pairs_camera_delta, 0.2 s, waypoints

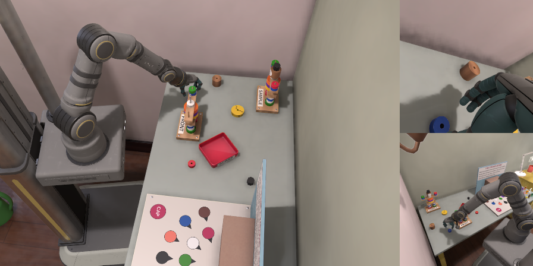R -40 -169 1499, 1 57 82, 83 -47 32, 39, tips 12 13 105, 18 65 105, 3 65 105. Base. Camera 1961, -1 -56 -83

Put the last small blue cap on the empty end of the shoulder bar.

position x=+0 y=+5 z=+8 rotation rx=+0.2 ry=+0.0 rz=-0.1 grip=-1 thumb thumb_x=+0 thumb_y=+0 thumb_z=-1 index index_x=+0 index_y=+0 index_z=-1 | base forward=+0 left=+0 turn_left=+0.0
